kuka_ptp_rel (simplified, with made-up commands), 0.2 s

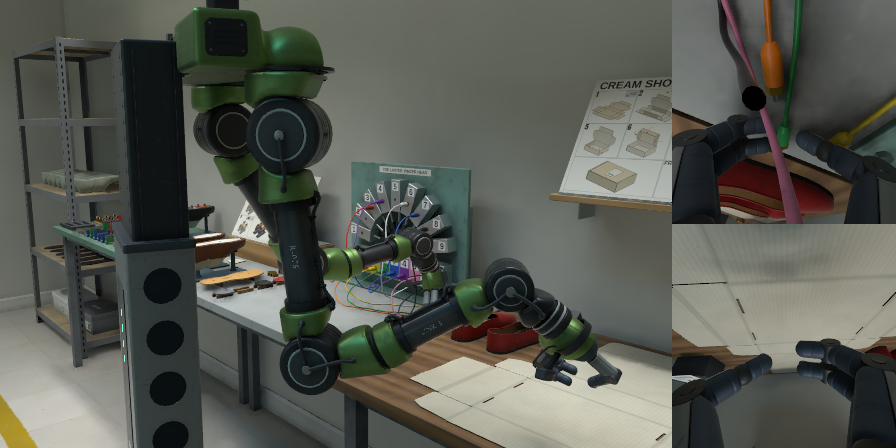R joints 35 0 121 0 -69 -132, 516 -440 124, 55 20 -81, -35 94 0, 23, tips 0 -20 130, 12 20 130, -12 20 130. L joints 5 24 74 -4 -64 -142, 682 234 4, 5 -32 -95, 81 57 -15, 22, tips 0 20 129, 12 -20 130, -12 -19 130. Torso joints 597. Base. Camera -255 -1171 564, 40 90 -17, 92 -40 -1

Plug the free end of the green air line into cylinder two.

R: PTP_REL {A1 -0.06, A2 0.04, A3 -0.05, A4 -0.06, A5 -0.01, A6 0.04}
R: GRIP(22.9)
L: PTP_REL {A1 0.04, A2 0.11, A3 -0.32, A4 0.02, A5 0.19, A6 -0.03}
L: GRIP(22.7)
